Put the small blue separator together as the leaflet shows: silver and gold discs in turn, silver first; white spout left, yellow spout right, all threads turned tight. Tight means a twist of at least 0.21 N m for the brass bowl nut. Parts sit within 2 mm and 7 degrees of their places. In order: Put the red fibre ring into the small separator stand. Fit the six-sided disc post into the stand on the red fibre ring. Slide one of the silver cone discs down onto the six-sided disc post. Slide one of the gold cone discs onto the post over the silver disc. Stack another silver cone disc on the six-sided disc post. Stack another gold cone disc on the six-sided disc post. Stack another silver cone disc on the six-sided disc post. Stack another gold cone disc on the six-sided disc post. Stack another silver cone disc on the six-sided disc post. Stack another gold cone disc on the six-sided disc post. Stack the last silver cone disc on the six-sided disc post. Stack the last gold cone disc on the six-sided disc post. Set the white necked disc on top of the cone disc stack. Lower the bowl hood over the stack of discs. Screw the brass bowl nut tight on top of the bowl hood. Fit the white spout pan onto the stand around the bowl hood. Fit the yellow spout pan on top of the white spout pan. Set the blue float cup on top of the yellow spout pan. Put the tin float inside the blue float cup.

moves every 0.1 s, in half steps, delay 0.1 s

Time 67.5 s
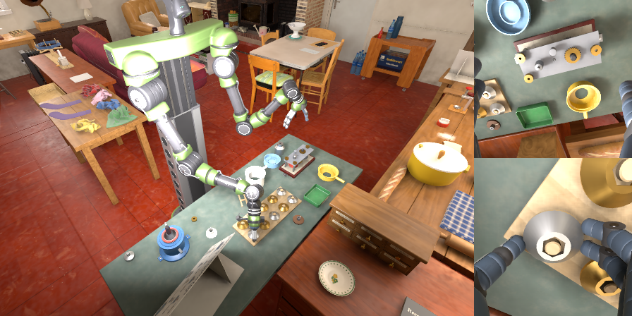C542 R511773416500600500503500600052t500465645i512535647m488534647e434706471 L579705556500600500591500541126t500575645i512426647m488426647e503710560

hold
hold
R497474500
R494446500
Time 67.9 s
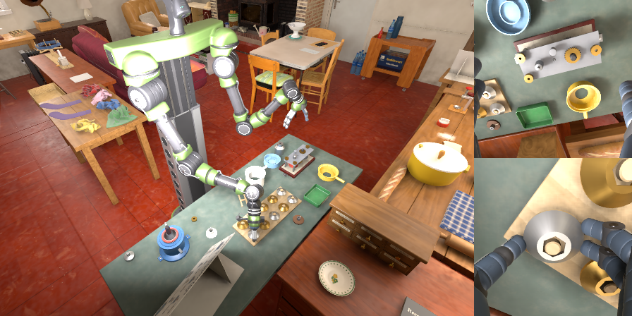C542 R511773416500600500503500600051t500466646i512535647m488533647e434706471 L579705556500600500591500541126t500575645i512426647m488426647e503710560

R482416499500504500500
R463400495500508500500
R441394492500510500500
R424396490500512500500
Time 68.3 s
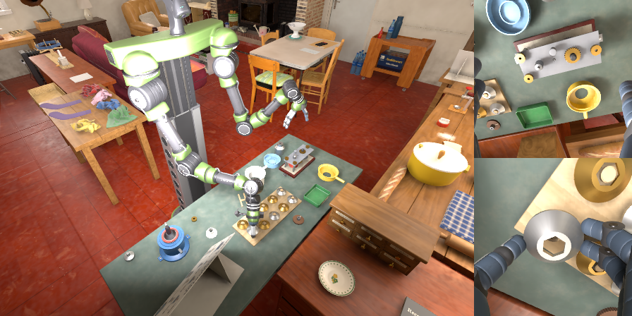C542 R509764416500600500504500600051t500466646i512535647m488533647e432707472 L579705556500600500591500541126t500575645i512426647m488426647e503710560

R409400487501512501500
R401406487501512501500
R397412486501512501500
R392416487500512500500
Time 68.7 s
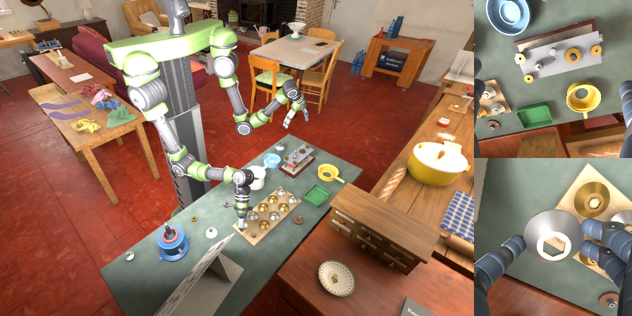C542 R497746414501600500511500599051t500466646i512535647m488533647e424709473 L579705556500600500591500541126t500575645i512426647m488426647e503710560

R390422487500512503500
R387424484500512503500
R385428483500512503500
R382432483500512500500
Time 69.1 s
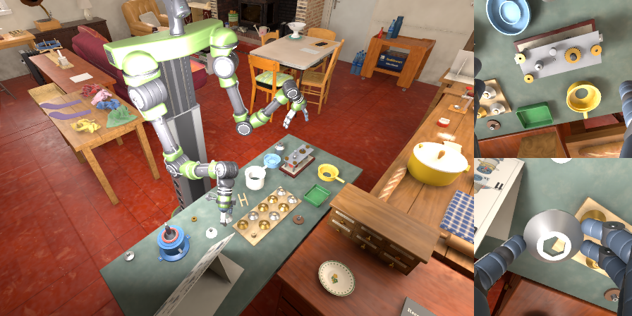C542 R477731411500600500518500598051t500466646i512535647m488533647e417711475 L579705556500600500591500541126t500575645i512426647m488426647e503710560

R381436484500512500500
R378440484500512500500
R377446483500512503500
R374452483500512503500
